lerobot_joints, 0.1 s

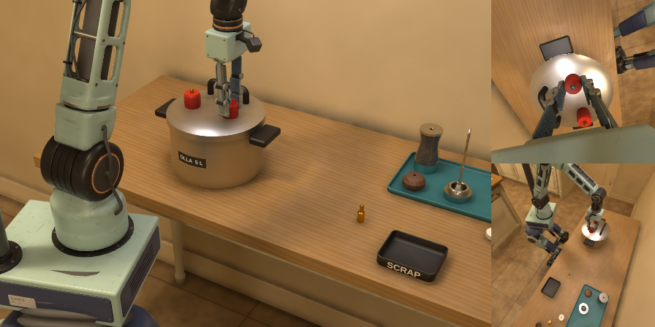R joints 18 16 -2 102 1 61 -91, 459 -156 194, 0 0 -100, -94 33 0, 36. Torso joints 301. Camera -884 -498 919, 82 19 -54, 22 -98 -1
{"j1.pos": 18.0, "j2.pos": 16.2, "j3.pos": -2.3, "j4.pos": 102.4, "j5.pos": 0.8, "j6.pos": 61.4, "j7.pos": -91.4, "grip.pos": 26, "t1.pos": 300.8}

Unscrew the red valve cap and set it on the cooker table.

{"j1.pos": 22.1, "j2.pos": 16.6, "j3.pos": 2.1, "j4.pos": 101.7, "j5.pos": -0.3, "j6.pos": 62.3, "j7.pos": -118.7, "grip.pos": 20, "t1.pos": 300.9}
